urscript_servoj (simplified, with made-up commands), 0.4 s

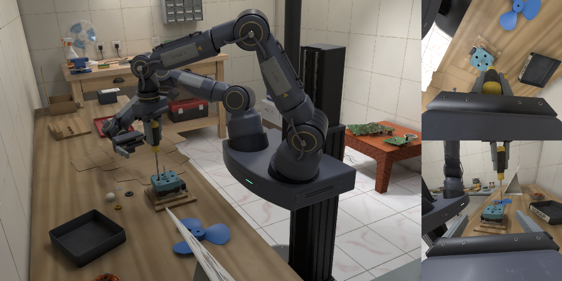R joints 46 62 33 73 22 93 55, 469 -207 131, -26 96 -7, 97 26 0, 110. L joints -45 40 -17 77 -7 74 156, 465 -25 237, 0 0 -100, 85 53 0, 29. Torso joints 500. Base. Camera 727 977 640, -38 -84 -38, -90 43 -5
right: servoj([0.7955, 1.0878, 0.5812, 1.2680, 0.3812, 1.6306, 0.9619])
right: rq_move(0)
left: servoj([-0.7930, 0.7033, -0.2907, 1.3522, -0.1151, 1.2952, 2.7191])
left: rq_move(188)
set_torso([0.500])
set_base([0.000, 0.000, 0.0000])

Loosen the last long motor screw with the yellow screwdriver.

left: servoj([-0.6581, 0.6871, -0.0803, 1.3507, -0.2398, 1.3084, 1.8530])
left: rq_move(255)
set_base([0.000, 0.000, -0.0004])
